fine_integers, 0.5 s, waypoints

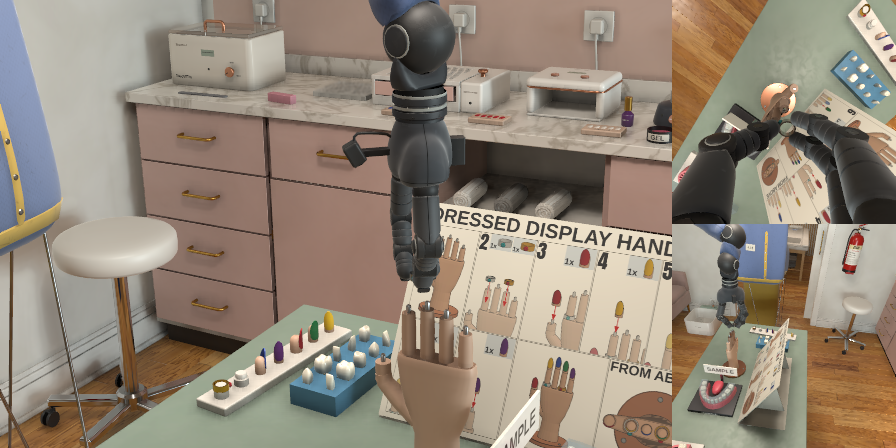R 853 -33 272, 0 -1 -100, -50 87 -1, 12, tips 0 -17 176, 15 18 178, -15 18 178. Camera 1250 -1059 715, -42 85 -33, 90 43 -3
85284,-3285,27195,-8054,30353,-93,1242,0,-1723,17632,1517,1776,17781,-1517,1760,17807

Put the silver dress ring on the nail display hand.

84333,-4418,24214,-8037,30357,-91,0,0,-1198,17494,1517,1335,17625,-1517,1435,17710
